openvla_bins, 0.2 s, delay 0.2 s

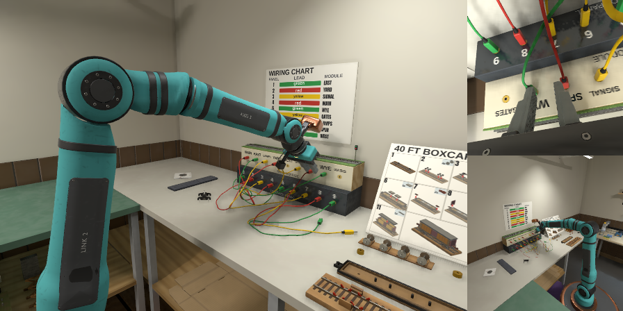R 284 49 1001, 54 59 60, -65 -16 74, 25. Camera 417, 0 -98 -21

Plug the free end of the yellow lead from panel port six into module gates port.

136 147 98 128 149 133 57
